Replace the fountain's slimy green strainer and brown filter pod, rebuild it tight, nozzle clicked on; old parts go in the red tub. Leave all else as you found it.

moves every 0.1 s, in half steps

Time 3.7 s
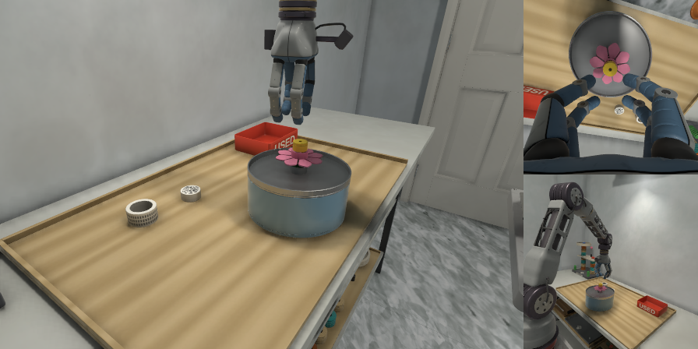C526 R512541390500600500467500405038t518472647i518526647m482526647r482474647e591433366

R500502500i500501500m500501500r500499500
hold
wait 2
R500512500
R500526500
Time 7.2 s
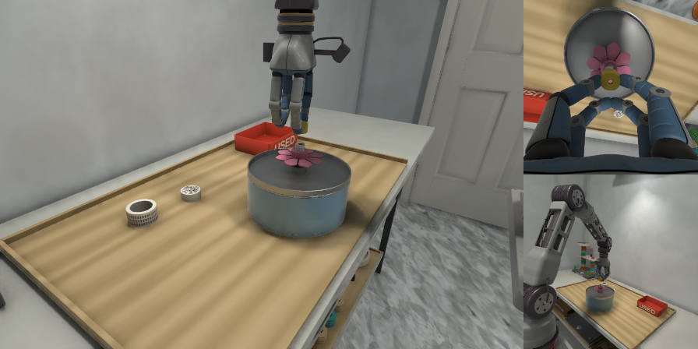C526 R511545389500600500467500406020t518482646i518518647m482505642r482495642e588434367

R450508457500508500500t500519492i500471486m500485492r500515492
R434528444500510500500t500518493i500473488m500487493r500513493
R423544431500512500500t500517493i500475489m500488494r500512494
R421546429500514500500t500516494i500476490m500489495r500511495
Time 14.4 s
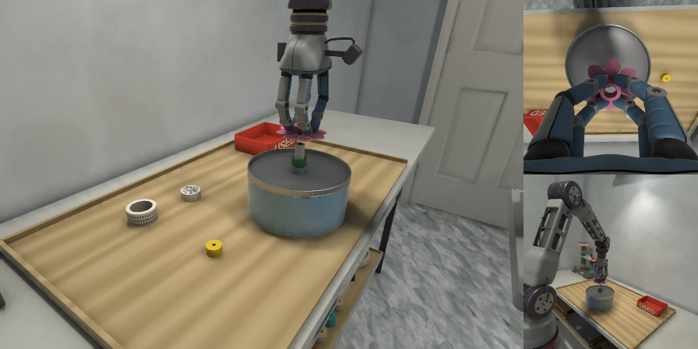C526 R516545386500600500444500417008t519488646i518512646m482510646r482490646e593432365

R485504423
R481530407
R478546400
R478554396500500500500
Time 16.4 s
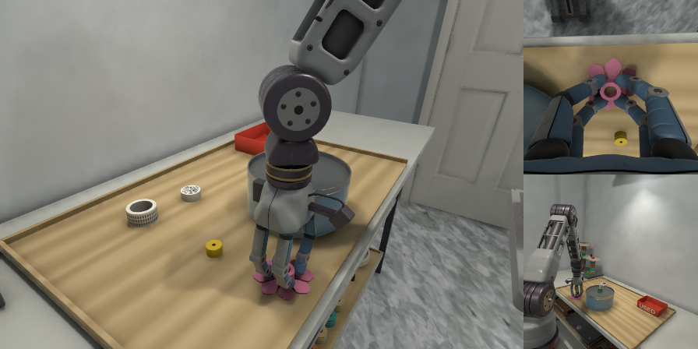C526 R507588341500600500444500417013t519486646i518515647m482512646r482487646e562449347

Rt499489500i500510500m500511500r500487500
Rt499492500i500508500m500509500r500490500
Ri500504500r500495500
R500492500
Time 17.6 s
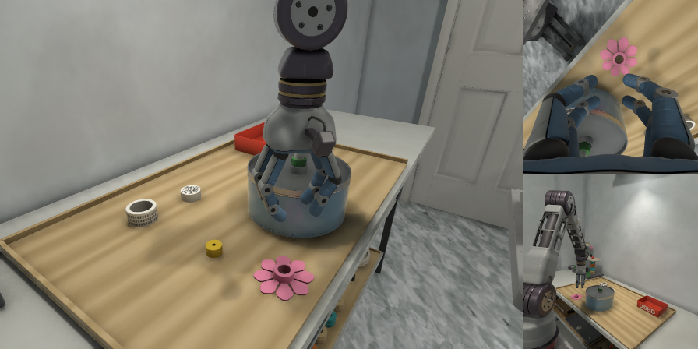C526 R511563352500600500401500483035t518474647i518525647m482526646r482475646e581437353

R529446590500616498500
R529450590500616500500
R526452586502614500500
R524454582502614498500
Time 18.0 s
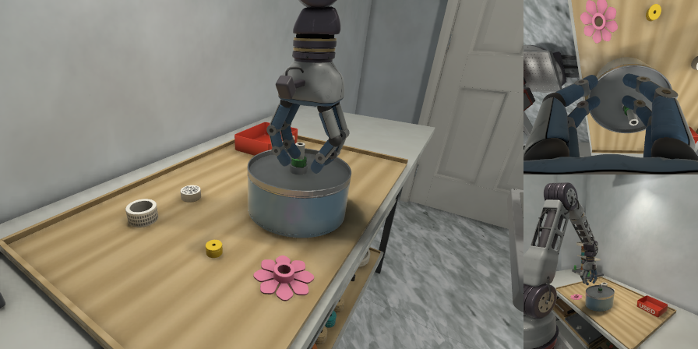C526 R516553370500600499420500560035t518474647i518525647m482526646r482475646e590432360

R520454581502614498500
R517460573502616500500
R514470559502614500500
R510494541502600500500
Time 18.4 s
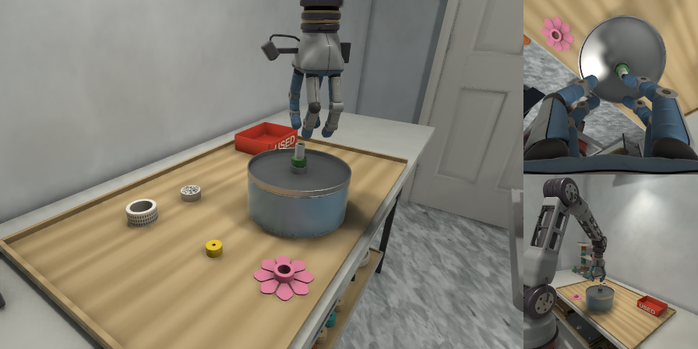C526 R520545385500600500487500599035t518474647i518526647m482526646r482475646e596430364

R504518524500580498500
R501530510500550500500
R500532504500522500500
R500522500
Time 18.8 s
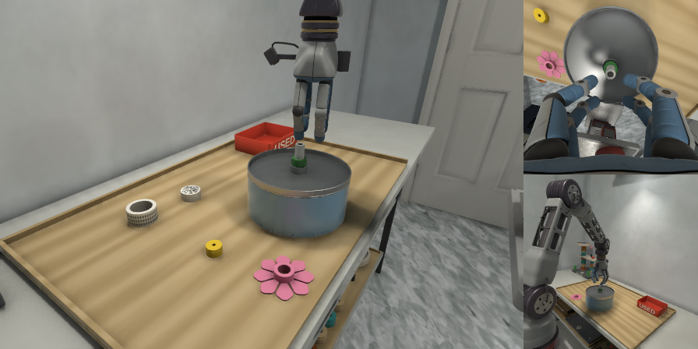C526 R520549388500600499526501596035t518474647i518526647m482526646r482475646e594431366

hold
hold
R500502500
R500512500
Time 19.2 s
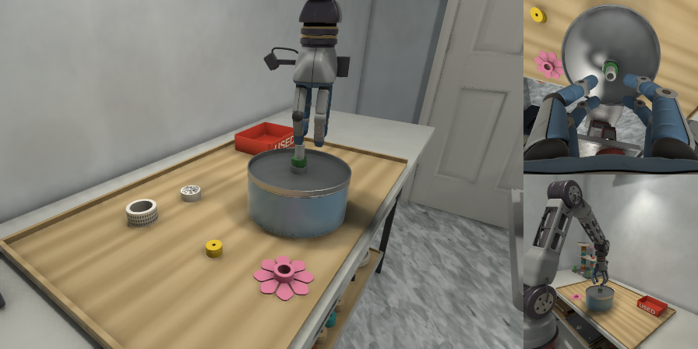C526 R520551388500600499526501596035t518474647i518526647m482526646r482475646e593432366

R500524500
R500542500
R500554498t500502500i500498500m500499500r500501500
R500550498t500505500i500495500m500495500r500505500
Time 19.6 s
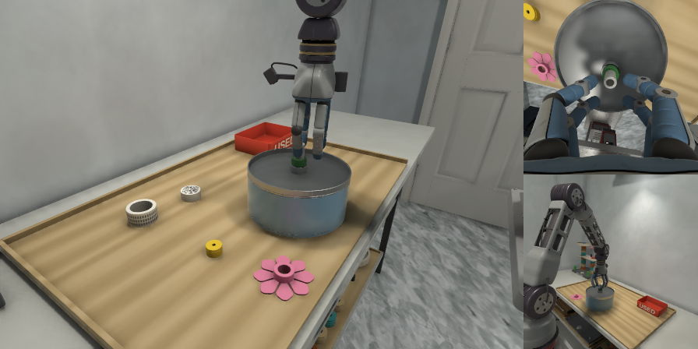C526 R520558388500600499526501597035t518475647i518525647m482525646r482475646e589434367

R500534500t500508500i500491500m500492500r500508500
R500516502502500500500t500510500i500489500m500489500r500511500
Rt500501499i500497499m500498499r500502499
Rt500509496i500487494m500489495r500511495
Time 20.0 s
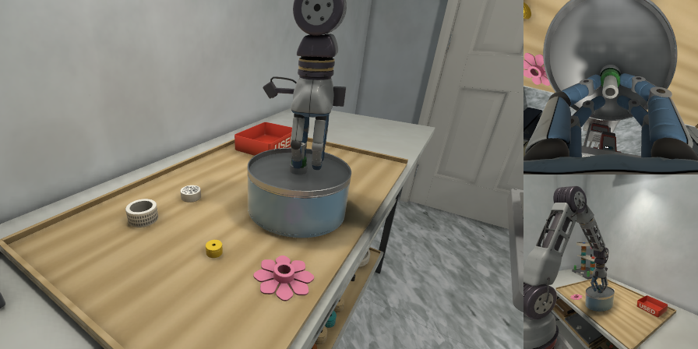C526 R520563388500600500526500597023t518480647i518520648m482517646r482484646e586435368

Rt500517492i500475488m500480490r500521490
Rt500522490i500470485m500474487r500526487
Rm500482491r500518490
Rt500523490i500469485m500484492r500516492
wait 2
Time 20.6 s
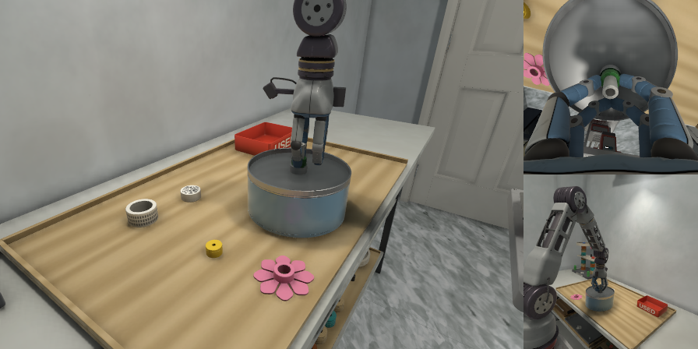C526 R520563388500600500526500596021t518482646i518518646m482505641r482495641e586435368

R500498504500478500500
R503498506500460500500
R501500506500460500500
R500500504500472500500
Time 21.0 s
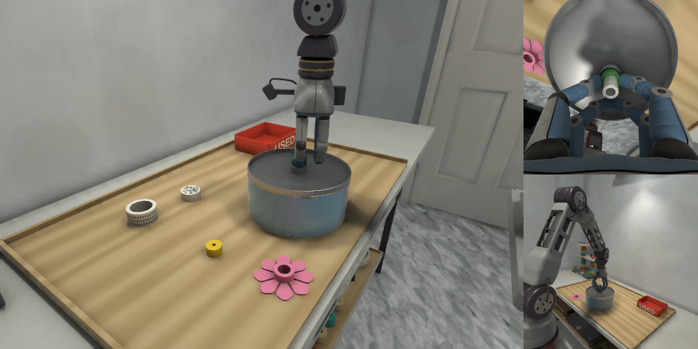C526 R521563389500600500507500600021t518482646i518519646m482506641r482495641e586435368

hold
hold
hold
R500500504498470500500
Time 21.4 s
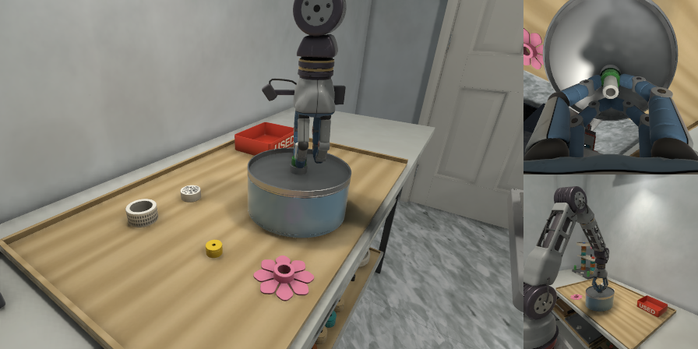C526 R521563389500600500501500600021t518482646i518519646m482506641r482495641e586435368

R499500510498438500500
R497498514500406500500
R493498515500388500500
R489498515500378500500
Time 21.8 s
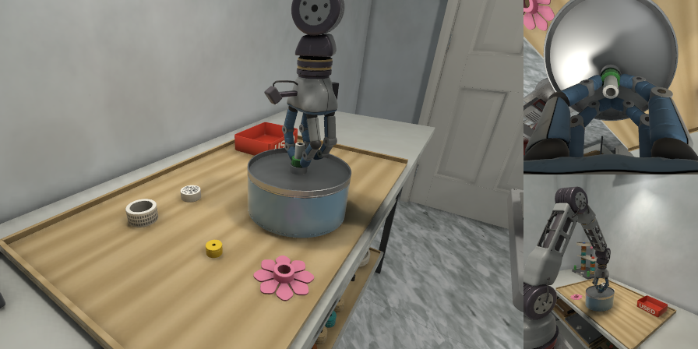C526 R520563391500600500446500584021t518482646i518519646m482506641r482495641e585436369

R487500513498374500500
R485500509498374500500
R482498506498374500500
R480498502500374500500
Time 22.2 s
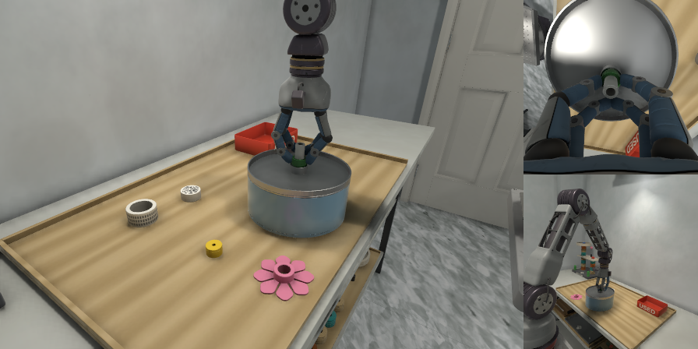C526 R517563393500600500401500513021t518482646i518519646m482506641r482495641e583437371

R482498498500374500500
R481498494500374500500
R483500490498374500500
R487498485498374500500
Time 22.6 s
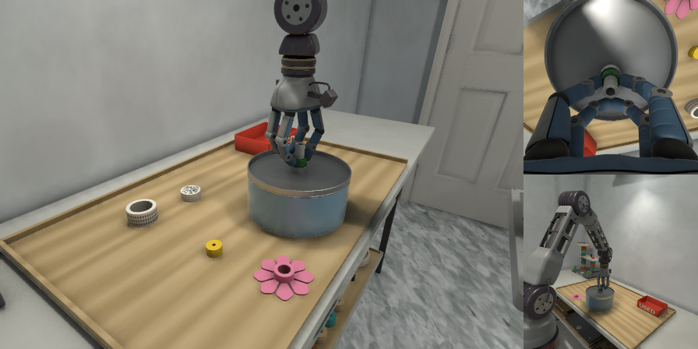C526 R513563392500600500427500432021t518482646i518519646m482506641r482495641e581438370

R490498483498374500500
R492498483500374500500
R496498480500374500500
R502498480500374500500
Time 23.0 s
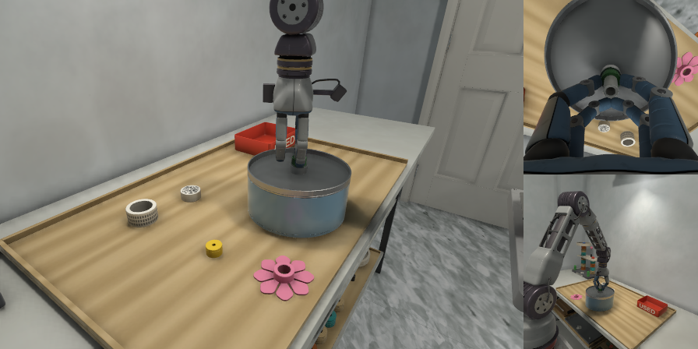C526 R512563389500600500494500400021t518482646i518519646m482506641r482495641e580438369

R506498481498378500500
R507498485498392500500
R507498489500412500500t500517493i500475489m500488494r500512493
R505498493500446500500t500506498i500491497m500496498r500504498
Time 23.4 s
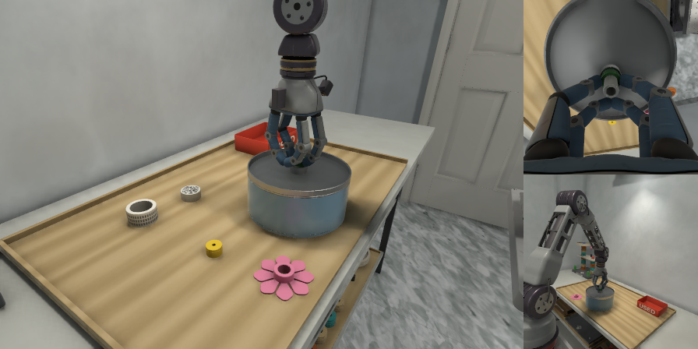C526 R513562386500600500567500426021t518482646i518519646m482506641r482495641e581437368

R504498498500474500500t500499500i500499500m500501500r500499500
Ri500501500
R500500500t500499500
Ri500500499m500501500r500499500
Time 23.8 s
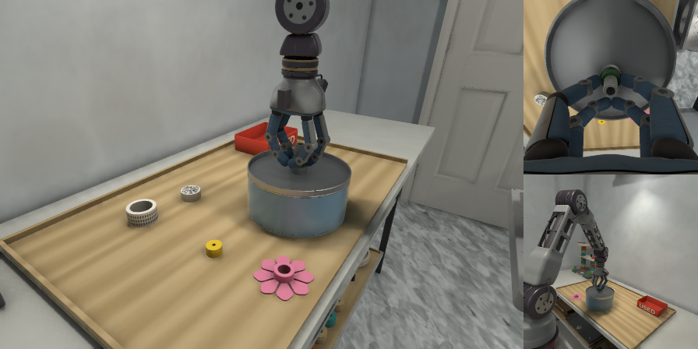C526 R513562385500600500580500440026t518480646i518521646m482508642r482493642e582437367

Rt500498500i500502500m500502500r500498500
Rt500495500i500504500m500509502r500491502
R500500500500502500500t500495500i500505500m500512503r500487503
R500500500500508500500t500497500i500503500m500512504r500487504
R498500502500524500500t501500500i500501500m500509503r500491503
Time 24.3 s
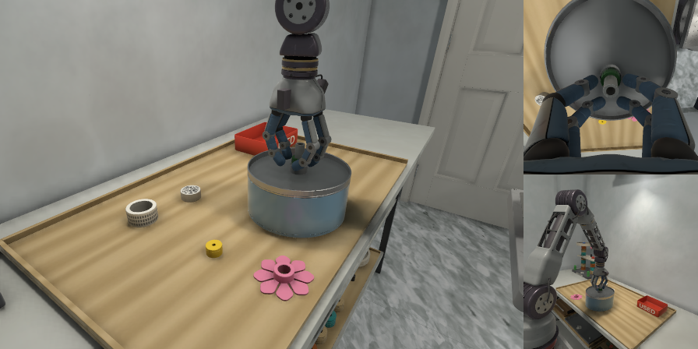C526 R513562385500600500578500438035t518475646i518525646m482518644r482482645e582437367

R495500507500552500500i500499500m500506502r500494502
R491500511500582500500t500501500
R491500515500606500500
R496500516500618500500
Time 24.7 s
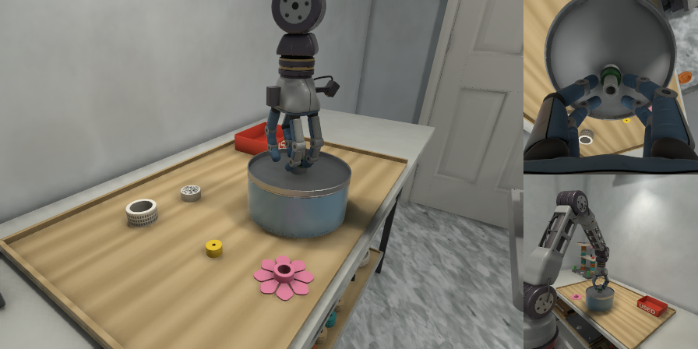C526 R512562387500600500538500407033t518475646i518525646m482524646r482476647e581438368

R500500518500622500500
R504500520500624498500
R506500520500624498500
R510500517502624500500
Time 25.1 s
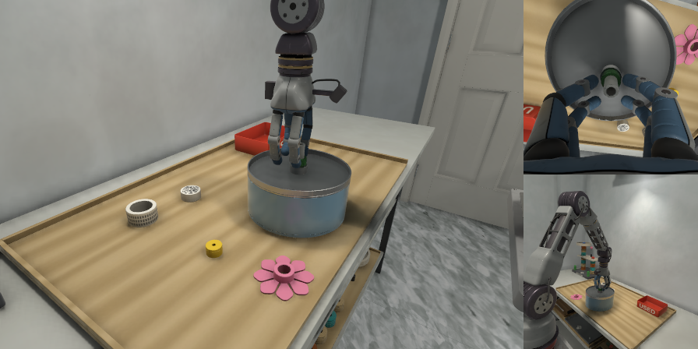C526 R512562391500600499455500411033t518476646i518525646m482524646r482476647e581438370

R513500513502624500500
R517500508502624500500
R519502506500624500500
R518500502500624500500
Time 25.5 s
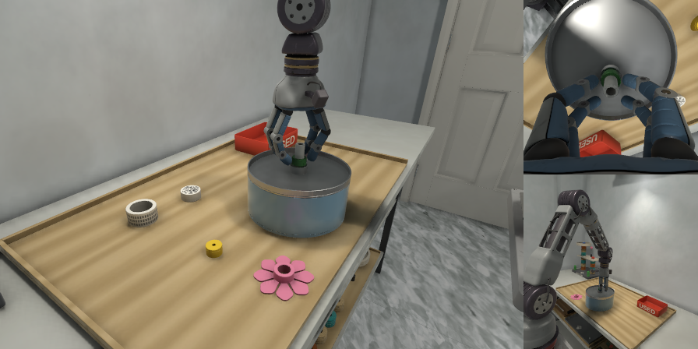C526 R515562393500600500403500476033t518476646i518525646m482524646r482476647e582437371

R518500498500624500500
R518498494502624500500
R517500490500624500500
R515500487500624500500
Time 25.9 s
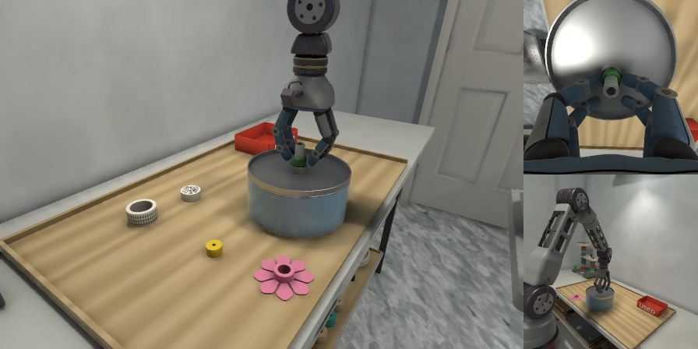C526 R519562392500600500419500559033t518476646i518525646m482524646r482476647e585436370

R511500485500624500500
R506500483500624500500
R502500482500624500500
R500500480500624498500
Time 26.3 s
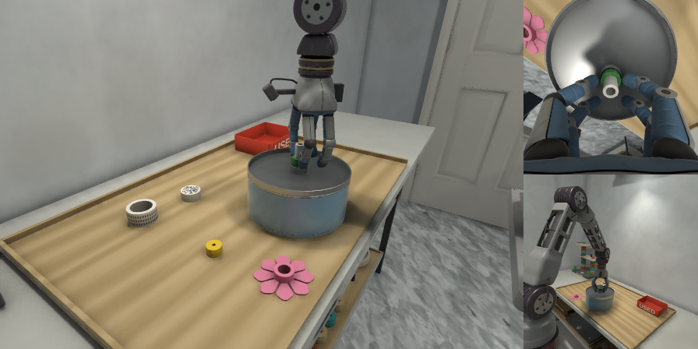C526 R520562389500600500492500600033t518476646i518525646m482524646r482476647e586435368

R496500480500624498500
R492500483502624500500
R489500485502624500500
R485500489500616500500t500502500i500498500m500498500r500503500
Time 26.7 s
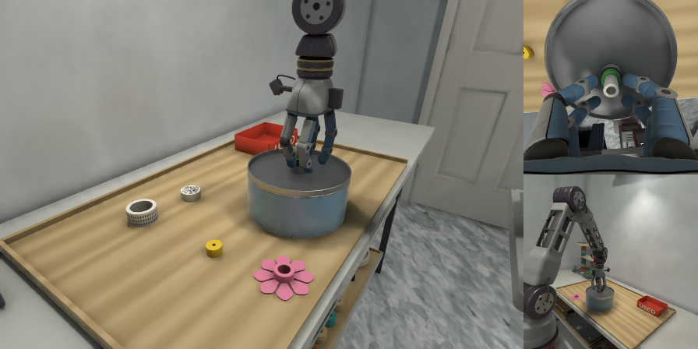C526 R520562386500600500562500578033t518476646i518525646m482524646r482476647e586435367

R485500493500596500500t500506500i500494500m500494500r500506500
R490500497500570500500t500509500i500491500m500491500r500509500
R496500498500536500500t500510500i500489500m500490500r500505500
R500500500500512500500t500499500i500501500m500495500r500505500
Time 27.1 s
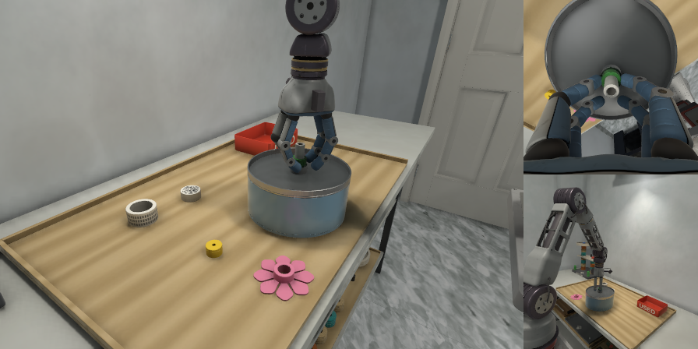C526 R517562385500600500596500527023t518481647i518521647m482516646r482483647e584436367

Rt500502499i500498499
R500502500t500507498i500491497m500495498r500507498
Rt500513496i500483494m500489495r500512495
R500500500500496500500t500515494i500479492m500484493r500516492
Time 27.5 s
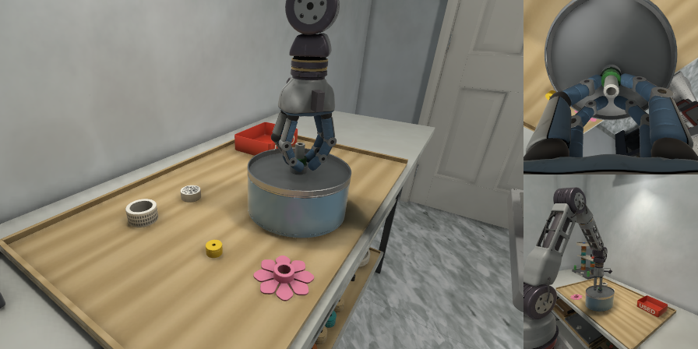C526 R517562385500600500596500527022t518482647i518520647m482510645r482490645e584436367

R502500500500492500500i500479492m500488494r500512494
R504500502500476500500m500492496
R508500503500454500500
R511500505500422500500m500493497
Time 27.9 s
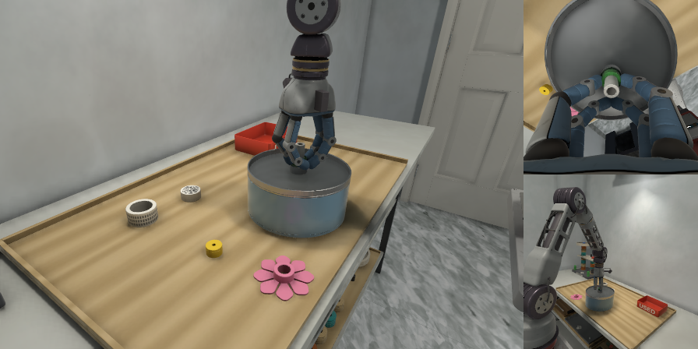C526 R518562385500600500590500543021t518482647i518520647m482506643r482494643e585435367

R513500509500396500500
R513500513500380500500
R510500517498376500500
R506500520498374500500
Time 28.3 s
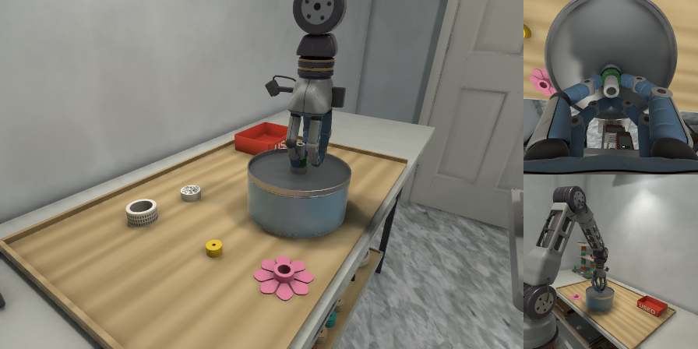C526 R520562387500600500534500594021t518482647i518520647m482506643r482494643e586435368

R502500520500374500500
R498500518500374500500
R494500519500374500500
R490500517498374500500
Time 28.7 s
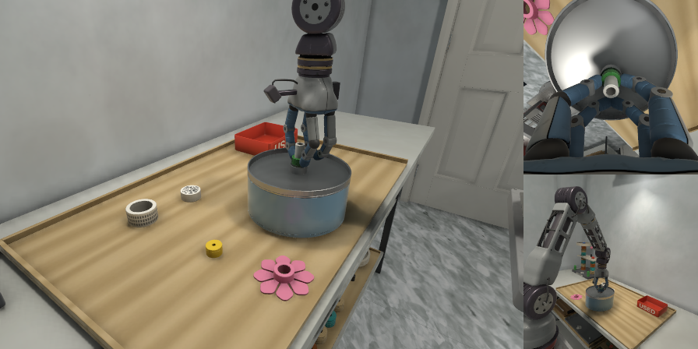C526 R520562391500600500450500587021t518482647i518520647m482506643r482494643e586435369

R487500513500374500500
R483500510500374500500
R481500508500374500500
R480500504498374500500
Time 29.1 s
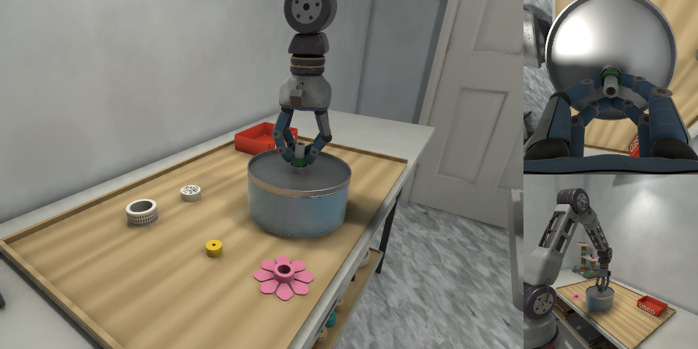C526 R517562393500600500401500517021t518482647i518519647m482506643r482494643e584437371

R480500498498374500500
R481500494500374500500
R483500490500374500500
R485498487500374500500
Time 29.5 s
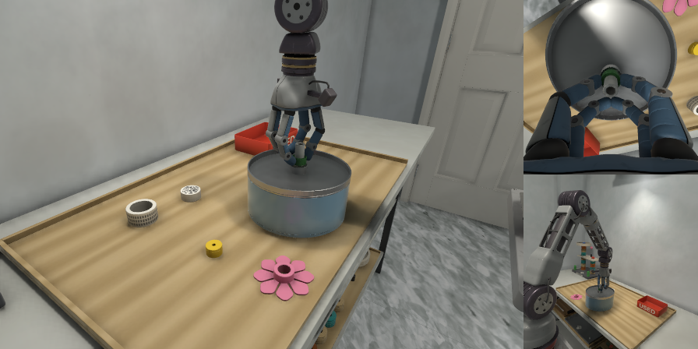C526 R513562392500600500424500435021t518482647i518519647m482506643r482494643e581438370

R489500485498376500500
R492500483498376500500
R496498480498374500500
R500498480500374500500
